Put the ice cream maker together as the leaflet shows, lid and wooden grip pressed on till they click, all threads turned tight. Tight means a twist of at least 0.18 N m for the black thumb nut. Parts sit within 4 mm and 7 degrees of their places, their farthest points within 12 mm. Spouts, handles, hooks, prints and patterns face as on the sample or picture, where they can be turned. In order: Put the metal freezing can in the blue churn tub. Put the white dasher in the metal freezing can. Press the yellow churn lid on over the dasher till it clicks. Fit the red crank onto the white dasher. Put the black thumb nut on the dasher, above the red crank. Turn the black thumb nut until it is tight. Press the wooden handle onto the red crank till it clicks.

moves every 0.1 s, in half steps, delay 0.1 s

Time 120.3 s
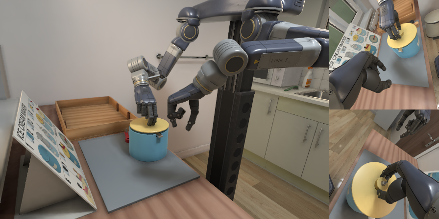C518 R488572436502600499538498408031t515524624i524570625m507569625r490543556l478542551e491547530 L515555389500600501588500453016t515475625i515431626m506457574r490460566l479461559e614496376

R502502504
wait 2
R502508504
R502514504
R501520506
R502526504
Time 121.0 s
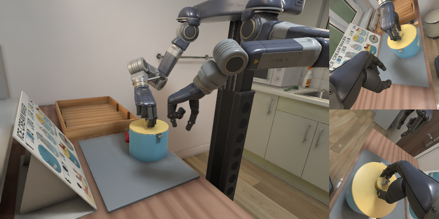C518 R487573435502600499538498407031t515525624i524570625m506570625r490543556l478542551e491547530 L515555389500600500588500453016t515475625i515431626m506457574r490460566l479461559e614496376

R502532504
R502538504
hold
hold
hold
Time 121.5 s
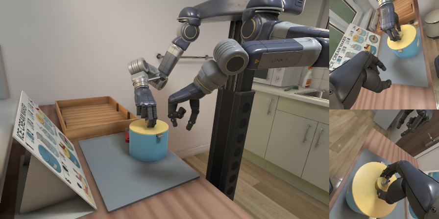C518 R487573435501600498538498407031t515525623i524570625m506570625r490543556l478542551e491547530 L516555389500600500588500453016t515475625i515431626m506457574r490460566l479461559e613496376

R501526506
R501514506
R502504504
R502498504
R501494506
